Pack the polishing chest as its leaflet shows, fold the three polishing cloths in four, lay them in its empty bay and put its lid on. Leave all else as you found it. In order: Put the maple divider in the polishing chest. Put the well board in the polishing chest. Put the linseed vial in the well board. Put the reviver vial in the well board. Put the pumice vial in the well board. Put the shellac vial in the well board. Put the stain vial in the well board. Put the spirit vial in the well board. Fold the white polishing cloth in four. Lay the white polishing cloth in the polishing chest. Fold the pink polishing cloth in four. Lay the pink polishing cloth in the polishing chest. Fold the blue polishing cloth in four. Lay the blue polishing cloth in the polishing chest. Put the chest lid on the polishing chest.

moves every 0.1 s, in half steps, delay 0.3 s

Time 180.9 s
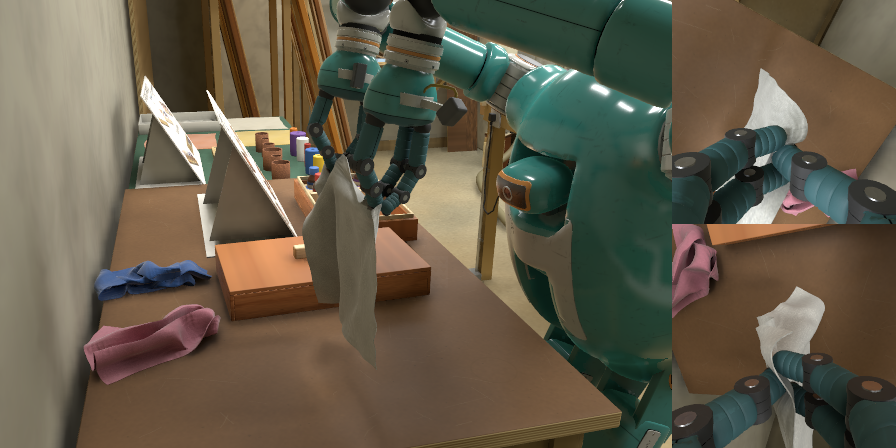C520 R499557461483597481596520518000t500495646i512501646m488503648e510513546 L511557420479598496422481440000t500501645i512493647m488498646e579519376

R512528508506496494500 L516530499500494492500
R516532509508494494500 L518534499500494492500
R516532509508494494500 L520534499500494492500e506506494
R518532509506494496500 L522532501500496492500e506502496
R520530511506494496500 L522530501500496492500
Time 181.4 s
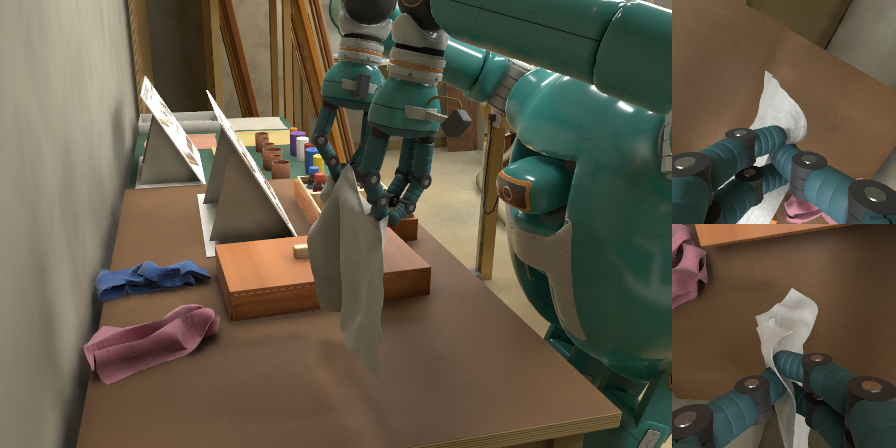C520 R502562462487598484596516522000t500495646i512501646m488503648e509516545 L513562421483598496424484437000t500501645i512493647m488498646e579521375

R522526511504496496500 L524530501
R524526509502498496500 L528528501498498494500
R524526511502498498500 L530526503500498494500
R524526511504498498500 L528526503500496496500
R526526511504498496500e498502502 L528526503
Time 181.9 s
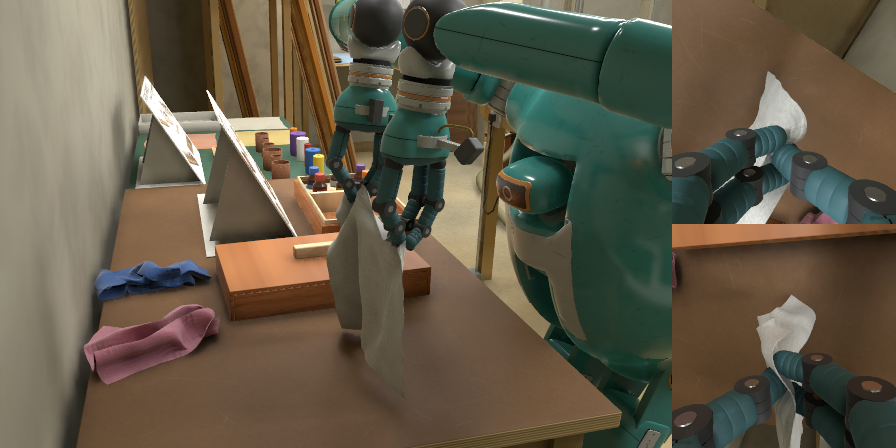C520 R508570464491599489595512528000t500495646i512501646m488503648e508519545 L519570422488599497425489435000t500501645i512493647m488498646e581522374

R526526511 L530526501498498496500
R526524509502498498500 L530526503500498494500
R524522511504496498500 L528524503
R526526511 L528526503500498496500
R526526509502498496500 L530526503500498494500
